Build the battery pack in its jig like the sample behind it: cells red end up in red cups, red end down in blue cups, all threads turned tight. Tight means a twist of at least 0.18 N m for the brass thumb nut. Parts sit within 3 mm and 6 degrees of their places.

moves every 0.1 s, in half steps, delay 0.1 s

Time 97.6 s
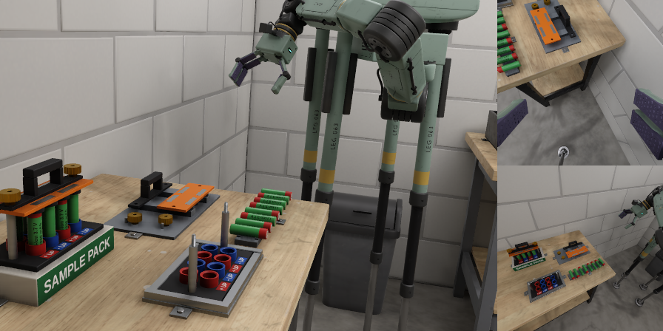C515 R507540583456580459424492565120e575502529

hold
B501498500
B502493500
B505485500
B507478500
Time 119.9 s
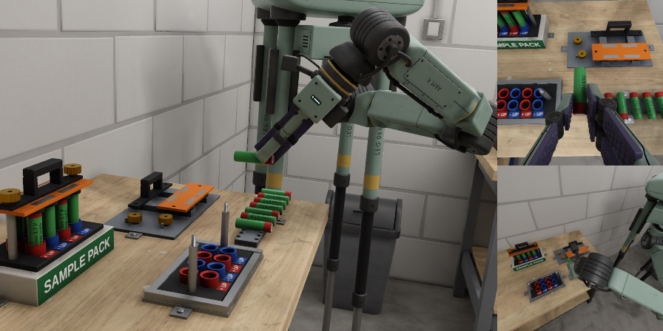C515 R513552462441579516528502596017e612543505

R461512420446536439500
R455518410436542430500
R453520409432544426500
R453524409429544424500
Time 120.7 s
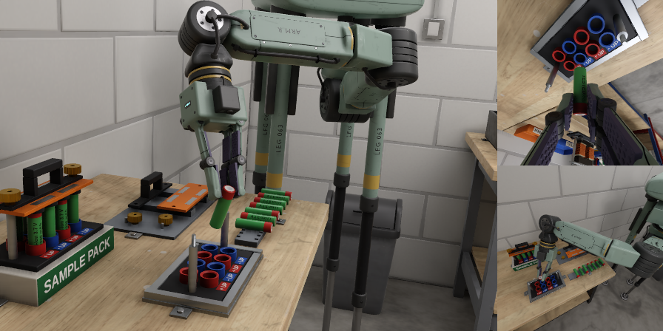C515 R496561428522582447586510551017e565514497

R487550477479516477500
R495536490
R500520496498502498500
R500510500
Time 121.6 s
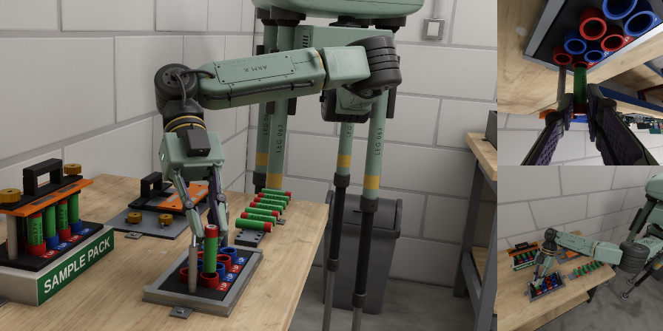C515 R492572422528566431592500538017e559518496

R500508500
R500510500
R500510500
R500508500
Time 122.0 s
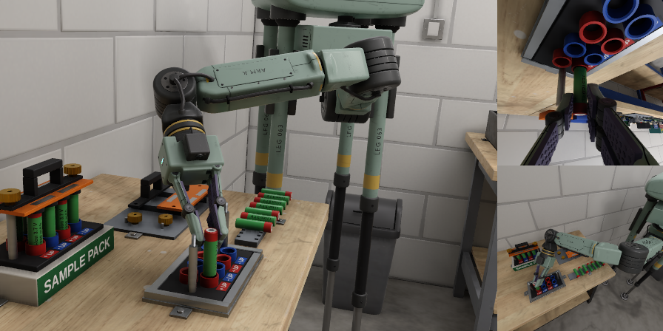C515 R492573422529566430592499538017e558519495

R500508500
R500510500
R500510500
R500510500
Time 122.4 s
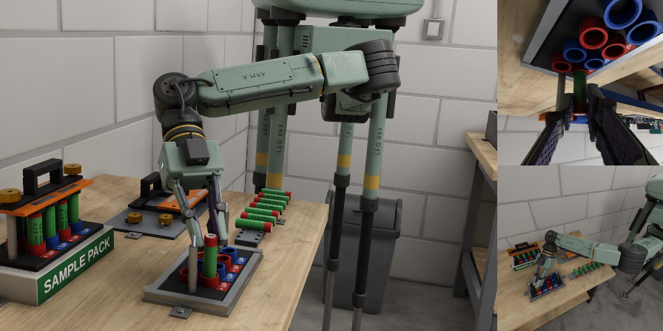C515 R492575422529566430592499538017e558520495

R500508500
hold
hold
R500500500500500500510
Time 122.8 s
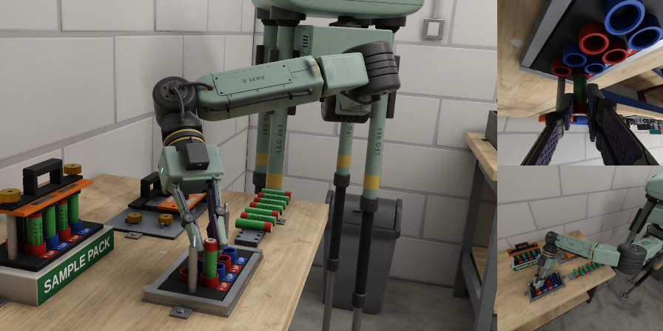C515 R492576422529566430592499538017e558520495

R500500500500500500503
R500498500
R500488502
R502474504502498502500
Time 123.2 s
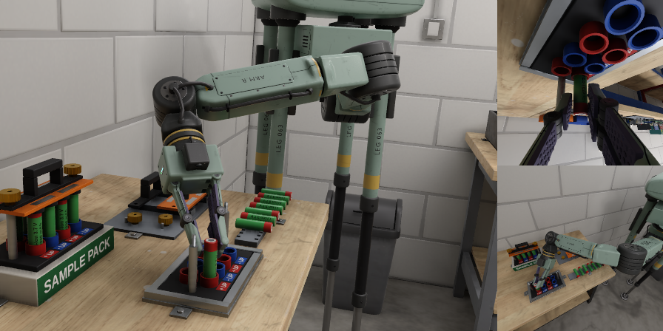C515 R492576422529566431592499538020e558520495

R511458515509494512500
R522452531519486523500e542484504
R541466556535474542500
R559492579549464557500
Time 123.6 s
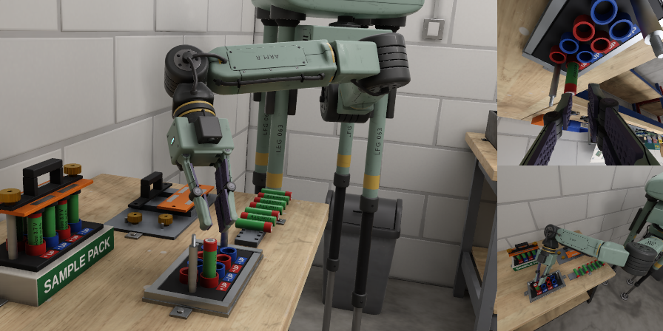C515 R496567427525576440589507545020e563517496

R569506592560458569500
R576514604567454578500
R576518606569452578500
R574522606569452578500
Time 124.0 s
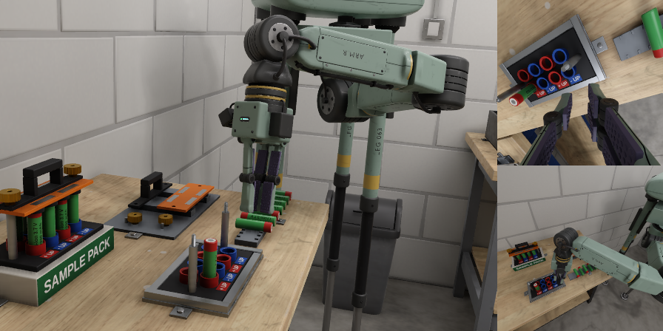C515 R511569448489598482561521577020e591524498

R562528599562458571500
R549532589556462563500
R524530565541474546500
R504526540526486527500
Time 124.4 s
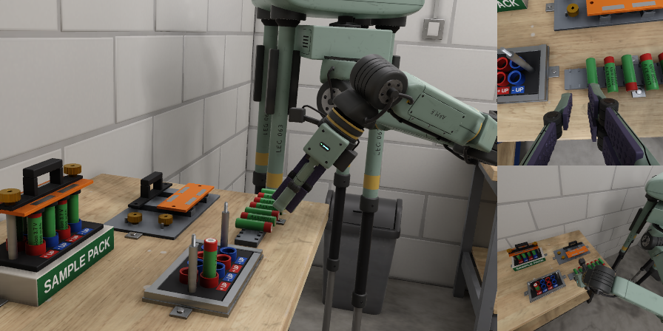C515 R523575468444582511527506596020e622551512

R495520520513494511500
R494514506
hold
hold
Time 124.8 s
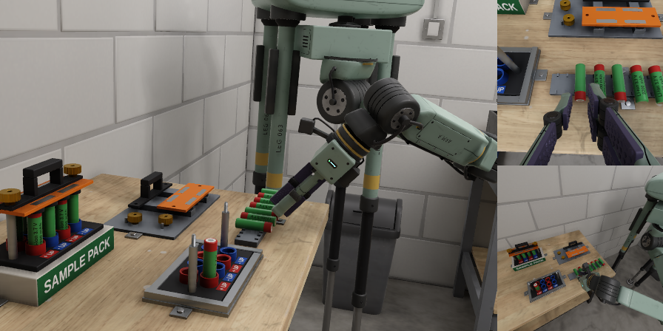C515 R522578471437576514523501597020e626561517

hold
R500504502
R496508502502500500500
R490514503
R482522503
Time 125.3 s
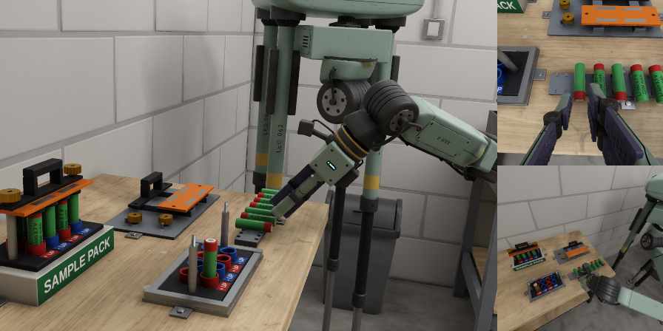C515 R522579471437576515523500597020e626562517

R476528505
R476526507
R482520505
R490512503
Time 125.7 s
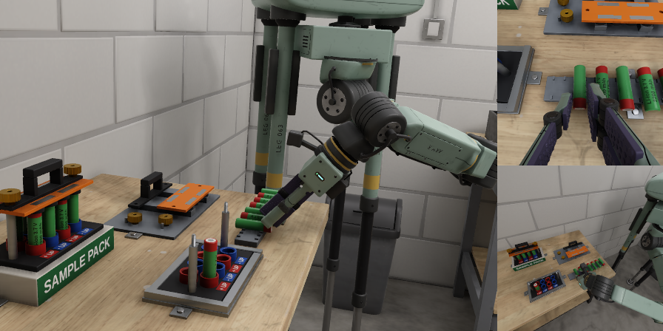C515 R517584473437576515523499597020e624564516

R496506500
hold
hold
hold
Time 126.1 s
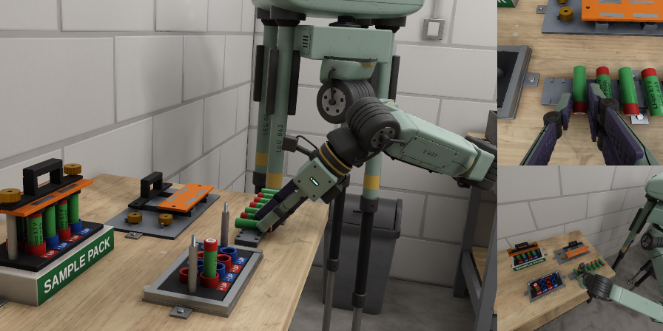C515 R516586473437576515523500597020e624565516

hold
hold
hold
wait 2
R500500500500500500492
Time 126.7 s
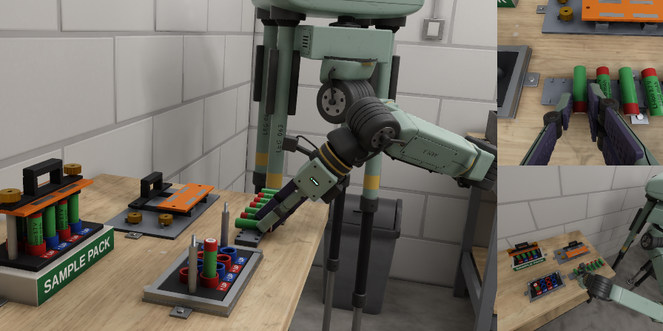C515 R516586473437576515523500597020e624565516

hold
hold
hold
hold
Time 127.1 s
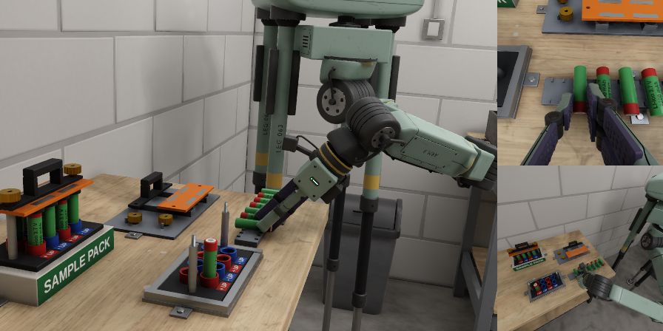C515 R516586473437576515523500597018e624565516

R500500500500500500492
hold
R500486500
R500466500
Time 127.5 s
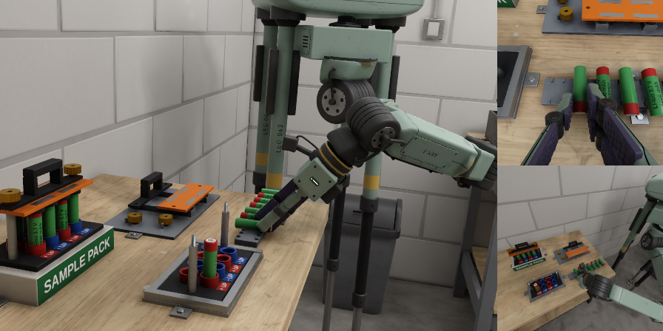C515 R516586473437576515523499597017e624565516

R498438498498502498500
R496414494498502496500
R487412477491506482500
R475426455482510467500
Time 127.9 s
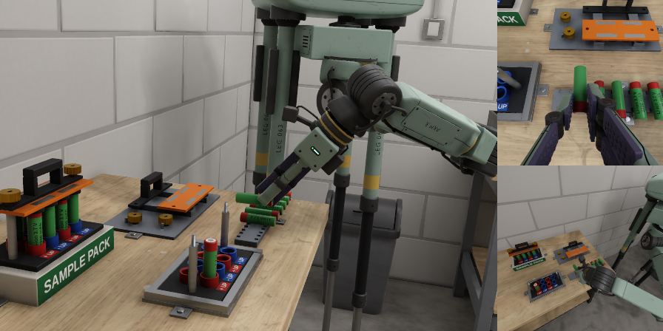C515 R515571471440578514524500597017e622557513

R458446432471516448500
R443456411460522432500
R434462400455524422500
R432464396451526417500
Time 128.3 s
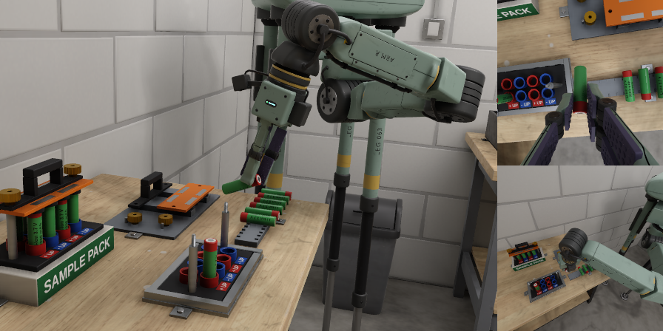C515 R506560455478598500540508591017e599529500

R432468396449526417500
R430470396449526417500
R436480406451524423500
R447496421458522434500
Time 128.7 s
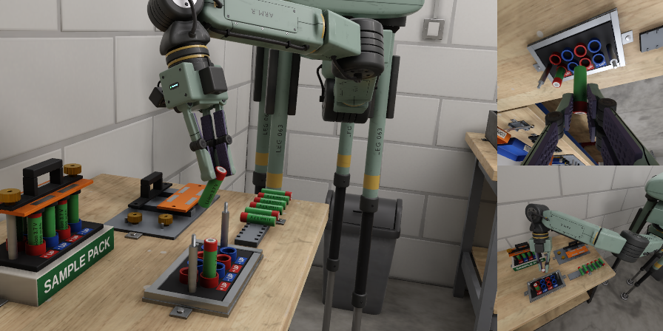C515 R491553433534588467561506579017e552512499

R465524444469518452500
R480554467482510471500
R493572480491506486500
R498580492
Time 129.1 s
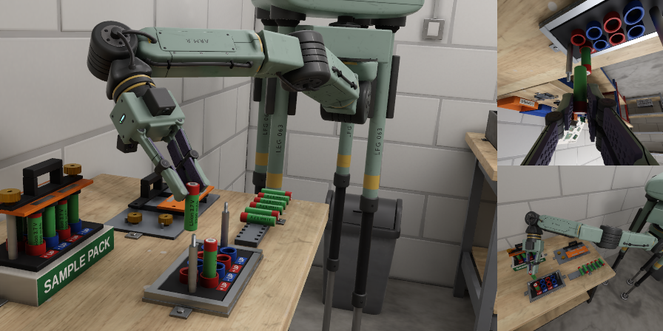C515 R484559423554566448570500572017e528519504

R500564498
R502538500
R502520500500500500500
hold
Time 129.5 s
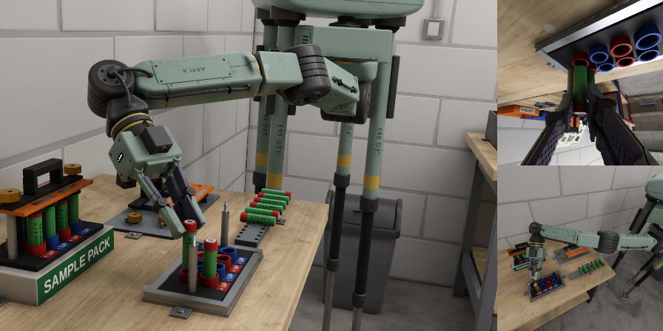C515 R484571423554565447570500571017e528524502

hold
hold
R500500500
R500504500500498500500
R500510500
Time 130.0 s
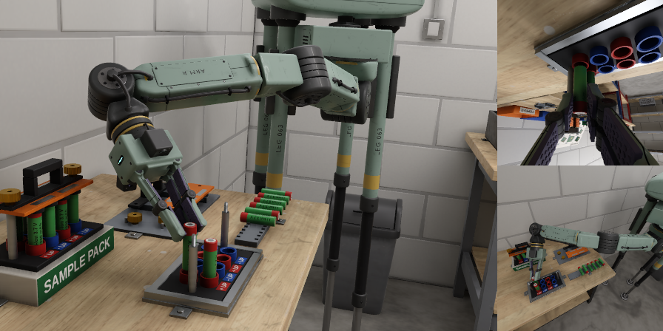C515 R484572423554565447570500571017e528525501

R500512500
R500512500500500502500
R500510500
R500510500500500500500
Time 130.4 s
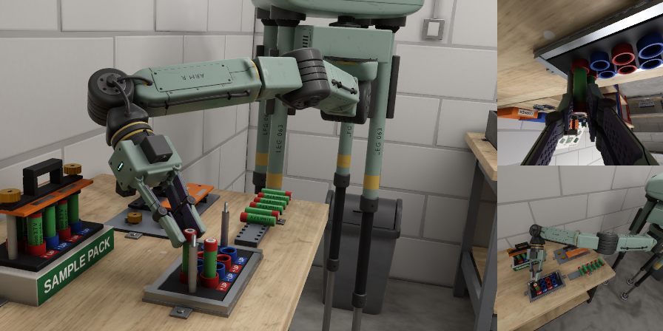C515 R484574423554566447570501572017e528526501

R500512500
R500510500
hold
hold
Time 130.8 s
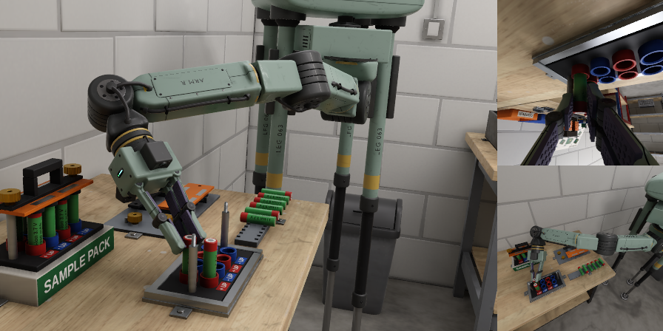C515 R484576423554565447570500572017e528527501

R500502500500500500510
R500502500500500500503
R500494500
R500474500
R500448500
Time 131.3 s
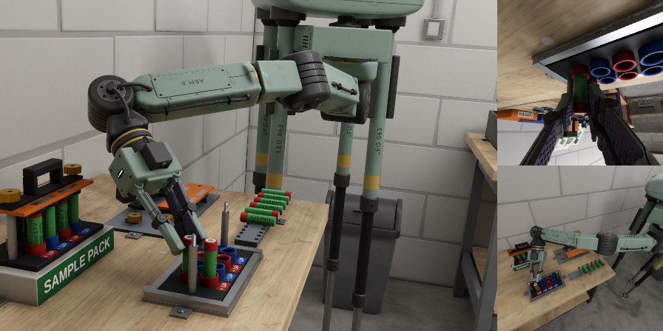C515 R484576423554565447570500572020e528527501

R500418502
R506406508502498506500
R515430519509496514500
R530464534515492525500
